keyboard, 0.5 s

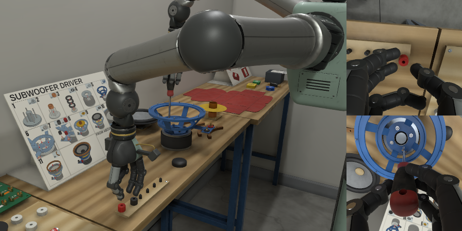R 0 265 1195, -9 100 -2, 11 -1 -99, 26, tips 0 -23 145, 23 11 148, 0 21 146, -23 10 148. L -108 458 748, 1 100 -1, -48 0 -88, 18, tips 0 18 145, 23 -15 147, 0 -17 146, -23 20 108. Base. Camera 1380, 1 32 95, 100 -3 0

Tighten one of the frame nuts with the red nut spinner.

R> d1 r1 s3 e61 x15 L> x1
